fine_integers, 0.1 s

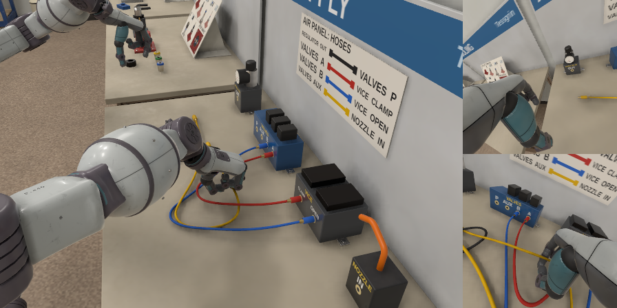R 793 -272 30, 3 17 -99, 99 -12 1, 0, tips 23 49 132, 29 62 134, 9 56 78. L 696 287 222, 2 -5 -100, -89 -45 0, 51, tips 22 -6 153, 22 -100 149, 9 -54 93. Base. Camera 515 -1000 678, 31 77 -56, 92 -38 -1
79346,-27172,3025,-22666,-20058,-1981,0,2254,4933,13239,2887,6175,13398,876,5637,7837,69616,28699,22219,26544,-16250,722,5053,2167,-613,15319,2198,-9983,14946,850,-5428,9310,0,0,0

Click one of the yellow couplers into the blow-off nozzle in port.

79325,-27166,3050,-22660,-20056,-2006,0,2609,6386,12509,3078,4921,12609,879,5639,7828,70500,24008,19427,27325,-14838,1029,3790,2218,-1613,14667,2457,-9097,13521,869,-5466,9337,-2,7,0
